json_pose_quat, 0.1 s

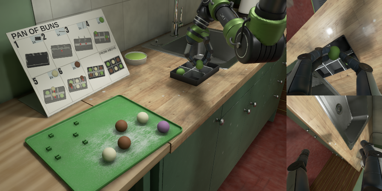R 508 -299 128, 63 -11 -77, 76 -13 64, 126, tips 0 -75 146, 12 74 147, -12 74 147. L 487 134 90, -5 -13 -99, 25 96 -14, 22, tips 0 20 144, 12 -18 146, -12 -19 146. Base. Camera -366 783 540, 78 -37 -50, -43 -90 -1
{"right": {"position": [0.508, -0.299, 0.128], "rotation": [0.262, 0.720, 0.604, 0.218], "gripper": 0.126, "thumb": [0.000, -0.075, 0.146], "index": [0.012, 0.074, 0.147], "middle": [-0.012, 0.074, 0.147]}, "left": {"position": [0.487, 0.134, 0.090], "rotation": [0.015, -0.126, -0.989, 0.070], "gripper": 0.022, "thumb": [0.000, 0.020, 0.144], "index": [0.012, -0.018, 0.146], "middle": [-0.012, -0.019, 0.146]}, "base": [0.000, 0.000, 0.000]}

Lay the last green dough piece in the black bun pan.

{"left": {"position": [0.523, 0.076, 0.088], "rotation": [0.013, -0.152, -0.986, 0.071], "gripper": 0.007, "thumb": [0.000, 0.014, 0.142], "index": [0.012, -0.012, 0.144], "middle": [-0.012, -0.014, 0.144]}}
